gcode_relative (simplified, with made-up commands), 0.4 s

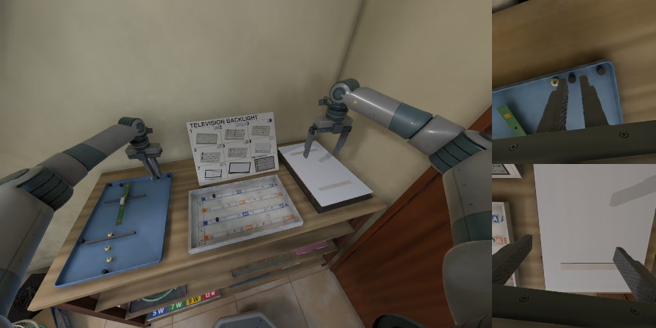R 660 -415 174, 0 0 -100, 0 -100 0, 128. L 772 347 40, 0 0 -100, -1 -100 0, 19. Base. Camera 140 -12 610, 75 -10 -66, -14 -99 0

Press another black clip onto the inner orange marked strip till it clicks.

T2 G91 G1 X0.7 Y0.0 Z-11.6
